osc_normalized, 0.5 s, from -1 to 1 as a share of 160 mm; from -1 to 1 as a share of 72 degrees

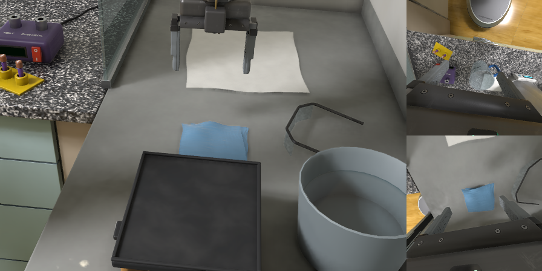R 441 -674 138, 0 0 -100, 15 -99 0, 110. L 449 -85 272, 0 0 -100, 0 100 0, 110. Camera -335 -761 557, 80 10 -59, 16 -99 5

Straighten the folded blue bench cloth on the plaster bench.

done
